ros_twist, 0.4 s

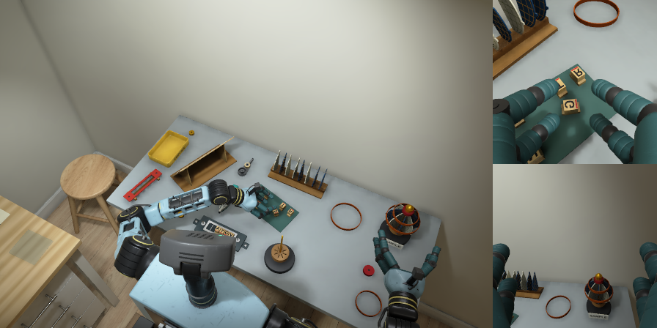R 369 -389 458, 98 19 -9, 18 -98 -7, 112, tips 19 -66 131, 19 66 131, -19 66 131, -19 -66 131. L 525 43 92, 49 -63 -60, -79 -62 0, 28, tips 19 22 131, 19 -22 131, -19 -22 131, -19 22 131. Base. Camera -180 -255 1366, 52 29 -80, 47 -88 -1

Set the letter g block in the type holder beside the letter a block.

right_twist: {linear: {x: 0.000, y: -0.002, z: -0.001}, angular: {x: 0.00, y: 0.00, z: 0.00}}
right_gripper: {position: 0.112}
right_thumb: {thumb_x: 0.000, thumb_y: 0.000, thumb_z: 0.000}
right_index: {index_x: 0.000, index_y: 0.000, index_z: 0.000}
right_middle: {middle_x: 0.000, middle_y: 0.000, middle_z: 0.000}
right_ring: {ring_x: 0.000, ring_y: 0.000, ring_z: 0.000}
left_twist: {linear: {x: 0.036, y: -0.033, z: -0.033}, angular: {x: -0.01, y: -0.02, z: 0.15}}
left_gripper: {position: 0.028}
left_thumb: {thumb_x: 0.000, thumb_y: 0.000, thumb_z: 0.000}
left_index: {index_x: 0.000, index_y: 0.000, index_z: 0.000}
left_middle: {middle_x: 0.000, middle_y: 0.000, middle_z: 0.000}
left_ring: {ring_x: 0.000, ring_y: 0.000, ring_z: 0.000}
cmd_vel: {linear: {x: 0.000, y: 0.000}, angular: {z: 0.000}}
